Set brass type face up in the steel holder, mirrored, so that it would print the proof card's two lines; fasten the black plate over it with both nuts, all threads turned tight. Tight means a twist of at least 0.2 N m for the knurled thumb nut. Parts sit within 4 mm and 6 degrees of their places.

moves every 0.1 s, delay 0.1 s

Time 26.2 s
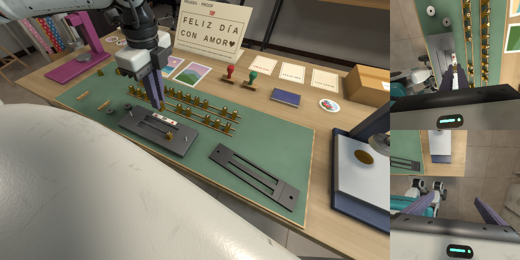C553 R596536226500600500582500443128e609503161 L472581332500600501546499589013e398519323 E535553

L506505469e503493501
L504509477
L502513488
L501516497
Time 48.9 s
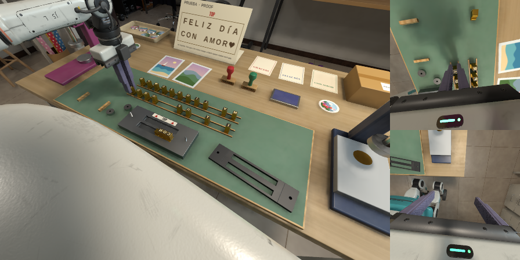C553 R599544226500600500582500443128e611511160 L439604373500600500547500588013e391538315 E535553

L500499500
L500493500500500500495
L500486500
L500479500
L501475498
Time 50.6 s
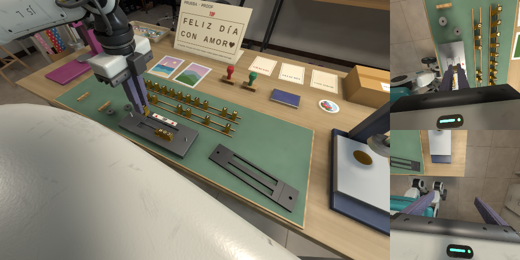C553 R599544226500600500582500443128e611511161 L464590329500600501547499588013e392536316 E535553

L509514487e503496503
L504516496
L500514499
L499510500
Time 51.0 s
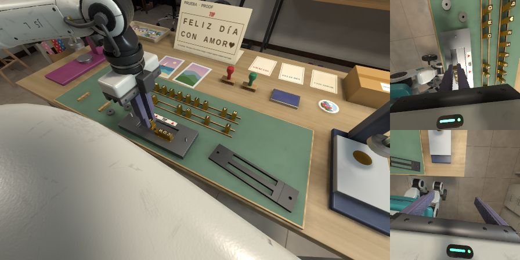C553 R598544226500600500582500443128e611511160 L467596324500600500547500588013e393536317 E535553

hold
L500501500
hold
hold
L500502499
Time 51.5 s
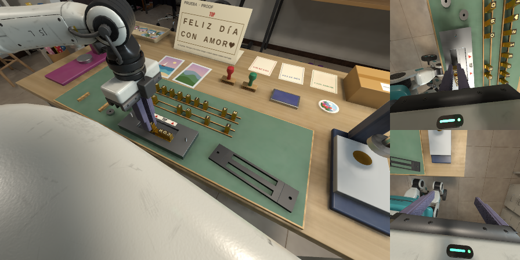C553 R599544226500600500582500443128e611511160 L467598324500600500547500588013e393536317 E535553

L500505498
L501504500
L502502503
L502504502
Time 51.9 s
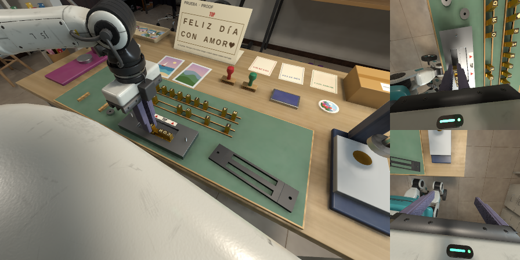C553 R599544226500600500582500443128e611511160 L467599324500600500547500588013e393536317 E535553

L501505499
L501504498
L501503498
L501502499
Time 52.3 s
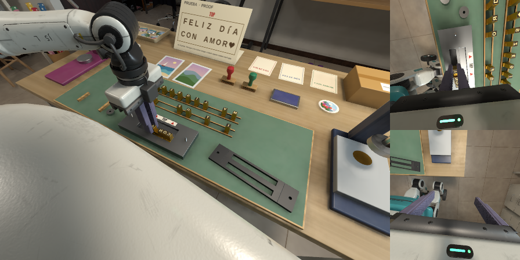C553 R599544226500600500582500443128e611511160 L468601324500600500547500588013e393536317 E535553

hold
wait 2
L501500499500500500510
L501500499500500500506
hold
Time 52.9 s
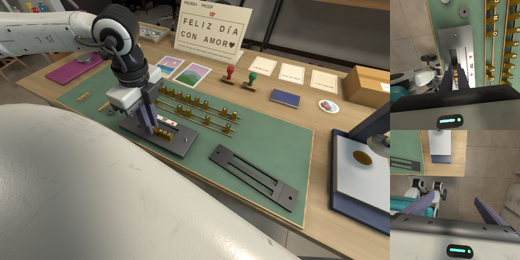C553 R599544226500600500582500443128e611511160 L468602324500600500547500589013e394536318 E535553

hold
hold
hold
L500495500
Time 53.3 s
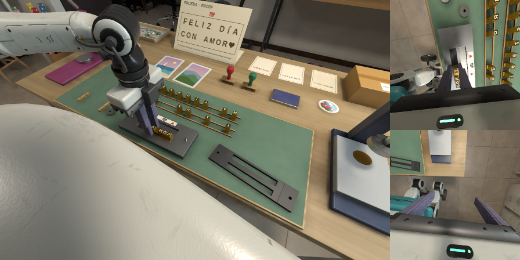C553 R599544226500600500582500443128e611511160 L468602324500600500547500588019e394536318 E535553

L500485500
L508480502500500500511
L523484506
L536491510
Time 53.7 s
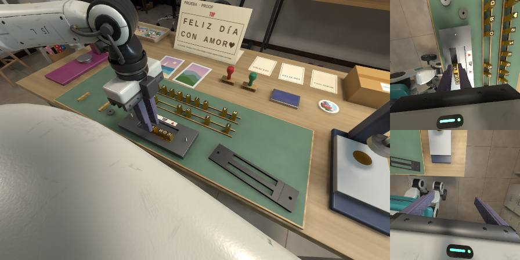C553 R598544226500600500582500443128e611511160 L470596324500600500547500588019e395535319 E535553

L546496513e544478528
L550499513
L551500513
L551500514
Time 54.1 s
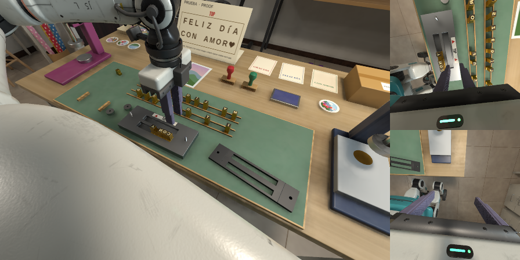C553 R599544226500600500582500443128e611511161 L491593330499600500547501588030e419524333 E535553

L552500514
L552500514
L551500514e548494506
L548501513e544496503
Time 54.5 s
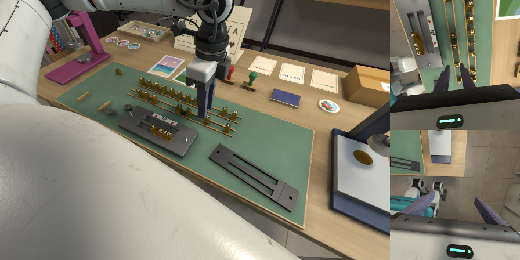C553 R599544226500600500582500443128e611511161 L513593336499600500547501588030e442521338 E535553

L542502512e539500501
L532505509e529503500
L520508506e518502499
L510508504e508504500
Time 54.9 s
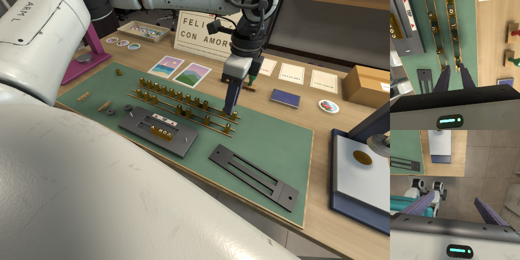C553 R599544226500600500582500443128e611511160 L529595340499600500547501588030e454522338 E535553

Le502502500
hold
hold
L500500500
